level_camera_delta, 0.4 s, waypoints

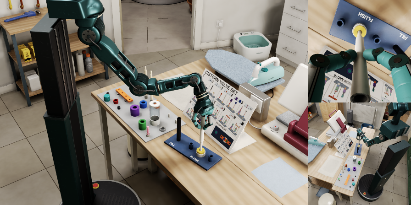R 221 1227 1525, -1 100 -1, -64 0 77, 14, tips 0 -14 152, 13 8 152, -14 8 152. Base. Camera 1431, -1 58 81, 100 1 0

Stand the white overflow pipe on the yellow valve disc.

R500532500500500500487t500512494i484490491m515491491 B500500500
